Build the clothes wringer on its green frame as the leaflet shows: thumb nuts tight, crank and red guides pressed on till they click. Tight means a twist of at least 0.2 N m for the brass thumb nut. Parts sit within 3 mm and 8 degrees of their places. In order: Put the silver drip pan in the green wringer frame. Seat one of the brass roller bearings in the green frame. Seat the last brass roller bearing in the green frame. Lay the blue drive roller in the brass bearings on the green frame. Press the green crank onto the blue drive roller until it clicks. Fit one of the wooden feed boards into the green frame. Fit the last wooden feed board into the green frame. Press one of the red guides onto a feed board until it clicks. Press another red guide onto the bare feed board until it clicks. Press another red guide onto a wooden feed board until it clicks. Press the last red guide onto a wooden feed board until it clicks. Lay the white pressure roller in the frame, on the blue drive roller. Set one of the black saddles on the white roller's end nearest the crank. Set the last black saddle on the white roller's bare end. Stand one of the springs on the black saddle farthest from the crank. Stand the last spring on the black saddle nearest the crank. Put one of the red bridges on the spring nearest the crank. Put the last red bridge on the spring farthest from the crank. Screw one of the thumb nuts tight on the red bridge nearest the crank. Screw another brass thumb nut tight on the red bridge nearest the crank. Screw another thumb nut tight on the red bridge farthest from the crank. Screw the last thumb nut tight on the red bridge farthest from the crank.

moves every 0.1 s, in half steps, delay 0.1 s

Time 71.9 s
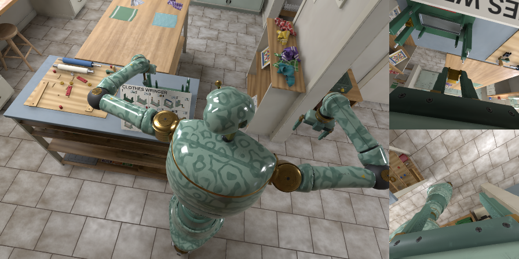C557 R655703389500600501592501461110e682665322 L459731504508579561401501512028e422682406

B509453501
B508457500
B507461500
B506465501
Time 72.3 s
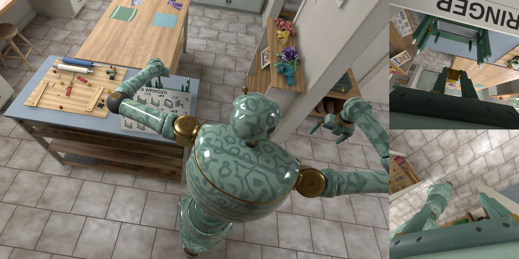C557 R674703385500600501592501461110e700665319 L478731500507579561401501511028e441682401

B506469501
B505474500
B504478500
B503483500
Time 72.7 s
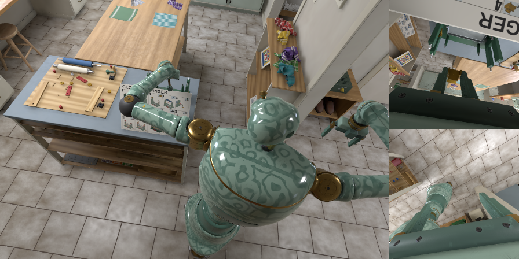C557 R684703383500600501592501461110e709665317 L488731497507579561401501511028e450682399

B502488500
B501492500
hold
B502500500
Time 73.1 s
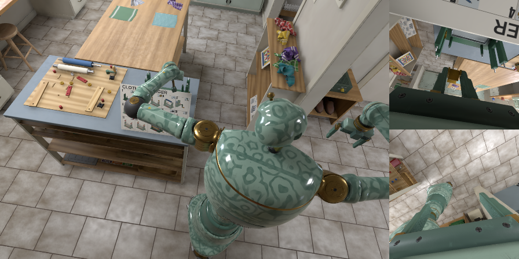C557 R688703382500600501592501462110e715665315 L493731496507579561401501511028e455682398

B504501500
B505502500
B507502500
B510503500
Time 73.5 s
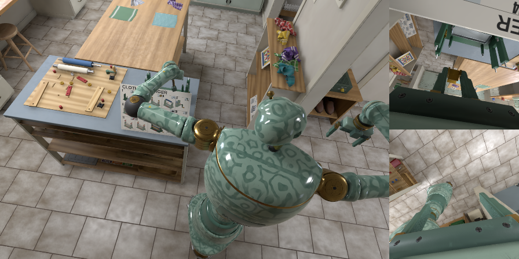C557 R689703384500600501592501462110e716665317 L493731498508579561401501511028e456682400

B512503500
B514503500
B516504500
B518504500
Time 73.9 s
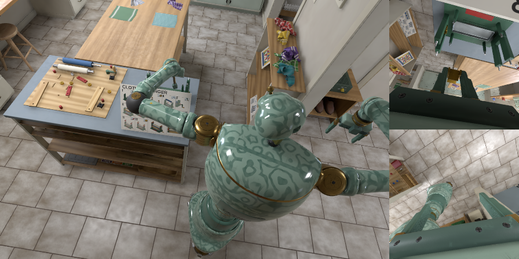C557 R689703389500600501592501462110e716665322 L493731503508579561401501511028e457682404

B520505500
B522505500
B523506500
B525506500
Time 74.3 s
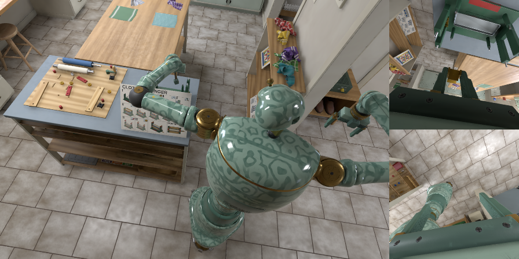C557 R691703398500600501592501462110e718665330 L495731512508579561401501511028e458682412

B527506500
B528506500
B529507500
B531507501
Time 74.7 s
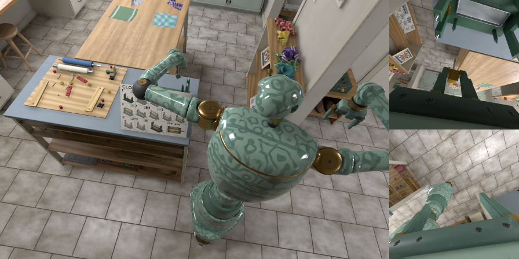C557 R693703410500600501592501462110e720665341 L497731524508579561401501511028e460682424

B532508501
B533508500
B533508500
B534508500
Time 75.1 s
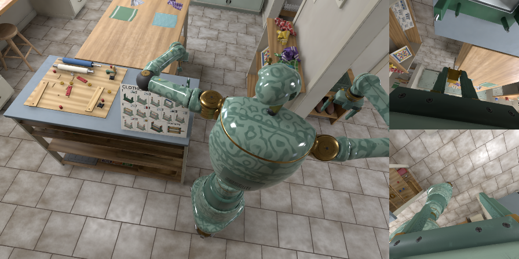C557 R695703424500600501592501462110e722665355 L499731538508579561401501511028e462682437

B535508500
B536508500
B536508500
B536509500
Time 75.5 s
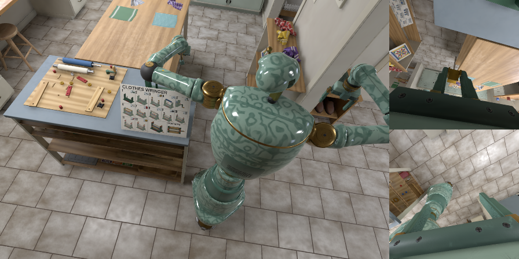C557 R698703439500600501592501462110e725665370 L502731553507579561401501511028e465682452

B536509500
B536508500
B536508500
B536508500
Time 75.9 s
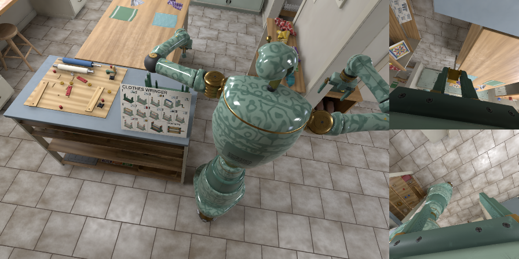C557 R700703454500600501592501462110e727665386 L504731568507579561401501511028e468682468

B535508500
B534508500
B533508500
B532508500
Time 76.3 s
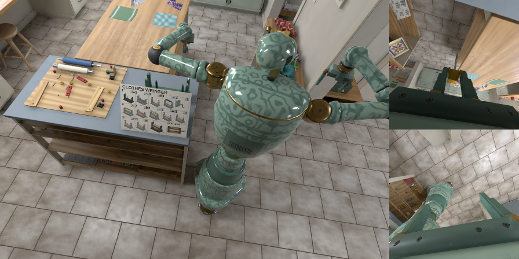C557 R703703469500600501592501462110e730665401 L507731583507579561401501511028e470682483

B531508500
B531507500
B529506500
B528506500
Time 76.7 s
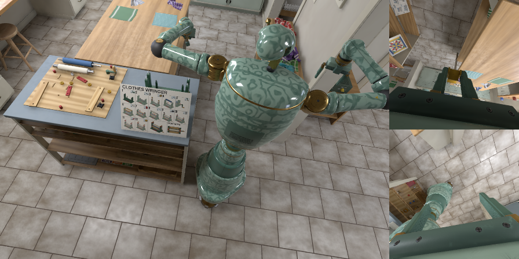C557 R705703483500600501592501462110e732665415 L509731597507579561401501511028e472682496

B527507500
B525506500
B523505500
B521505500
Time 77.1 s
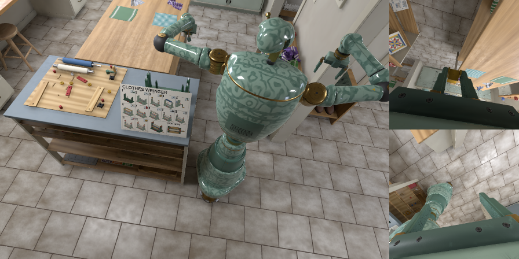C557 R707703494500600501592501462110e734665426 L511732608507579561401501511028e475682508

B519505500
B518504500
B516504500
B514503500
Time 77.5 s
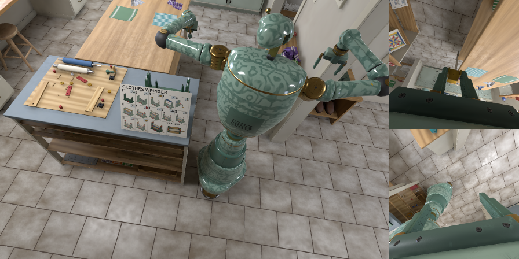C557 R709703502500600501592501462110e736665435 L513731616507579561401501511028e476682516

B511503500
B509502500
B507502500
B505501500
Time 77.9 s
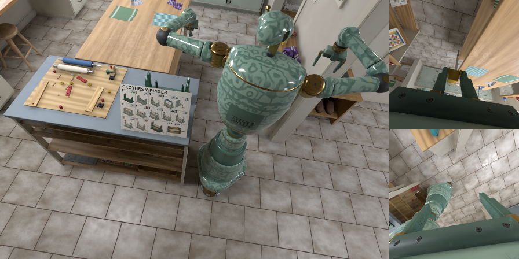C557 R710703507500600501592501462110e737665440 L513731621507579561401501511028e477682522

hold
hold
hold
hold
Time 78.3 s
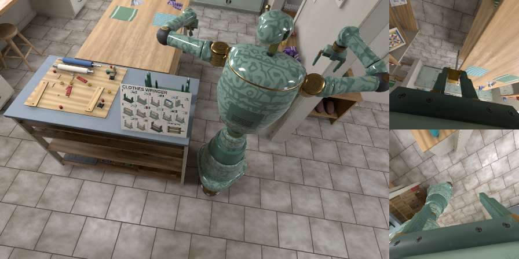C557 R710703508500600501592501462110e737665441 L514731621507579561401501511028e477682523

hold
L495482492494488491500
L487464480485474483500
L473460460475460475500
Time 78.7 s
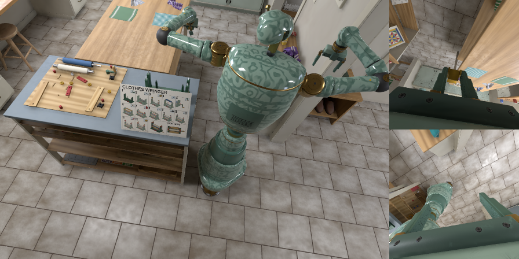C557 R710703508500600501592501462110e737665441 L513729620507580559400505505028e477682523

L459466444470450472500
L450478433469444474500
L447488427468444475500
L448496425469442478500
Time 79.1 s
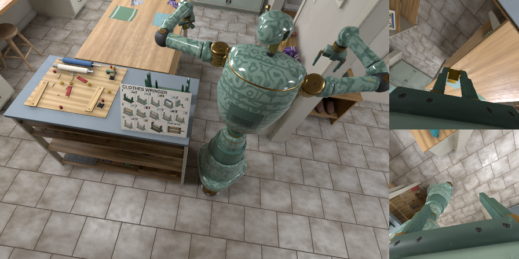C557 R710703508500600501592501462110e737665441 L503723606505591542410522462028e474681516

L448500425469440481500
L446504424470440484500e491502466
L446508424469438485500
L445508426470438488500
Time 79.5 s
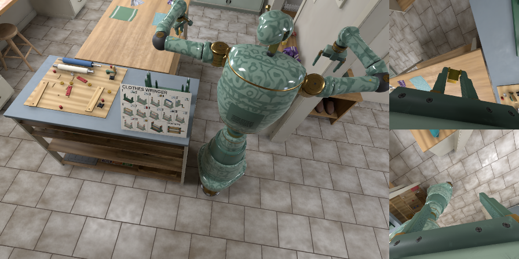C557 R710703508500600501592501462110e737665441 L493723592503597526435521427028e473681510

L445510426472436492500
L446510424472436496500
L449512423471436498500e497484475
L448512425471436501500
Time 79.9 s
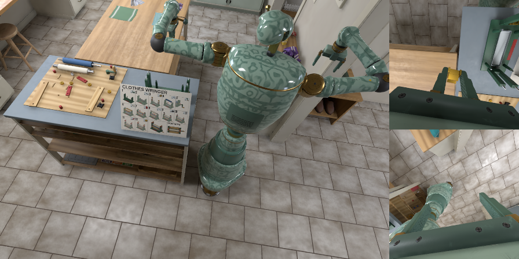C557 R710703508500600501592501462110e737665441 L482725577501600506475506403028e471678502

L447514427472436506500
L446514424473436509500
L448514425474436512500e502470478
L448516425474436515500e502474485
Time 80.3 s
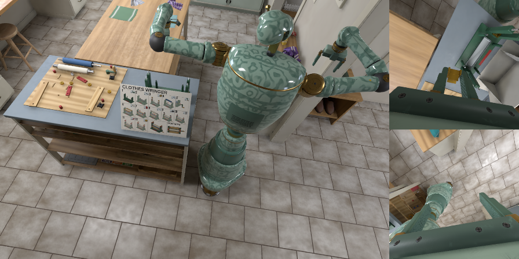C557 R710703508500600501592501462110e737665441 L470729559498599484528485405028e471672495

L447516427475438517500
L448518428475438522500
L450520429475440525500
L450524429476442527500e503480502
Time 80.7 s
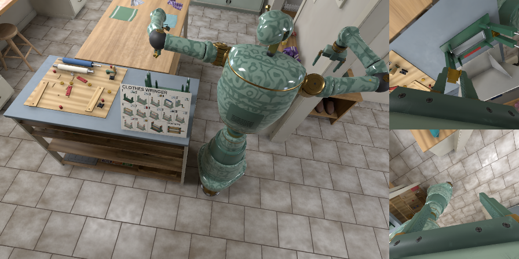C557 R710703508500600501592501462110e737665441 L459733544495593464569478431028e472665493

L451528432478444528500
L455536436478444531500
L459542441477446533500
L471542456480456532500
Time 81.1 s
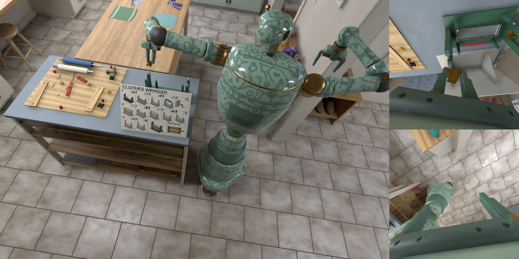C557 R710703507500600501592501462110e737665441 L449741530494584447594488469028e473663497

L482540472486468527500
L491534485491480518500
L497526493496488510500
hold
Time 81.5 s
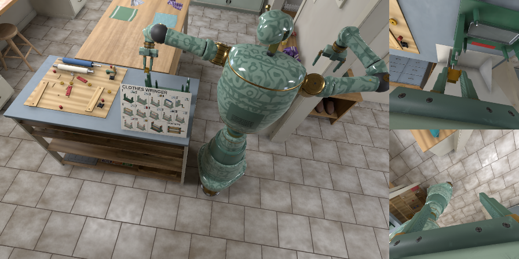C557 R710703508500600501592501462110e737665441 L447748526492579439599500486028e473665502

L500502500
hold
hold
L498512499497500501500
L498524499e498520511
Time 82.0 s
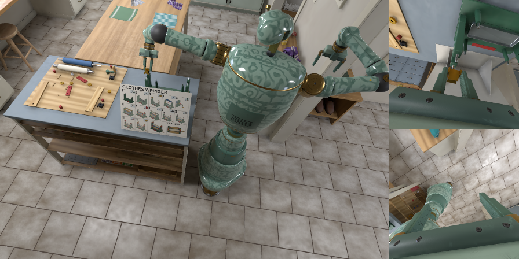C557 R710703508500600501592501462110e737665441 L447749526492579439599501487028e473665502

L498528499498500499500
L500524500
L501518498
L501512498
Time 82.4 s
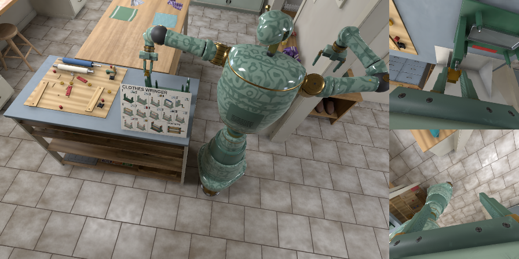C557 R710703508500600501592501462110e737665441 L446755526492578438599500488028e473669505

hold
hold
hold
hold
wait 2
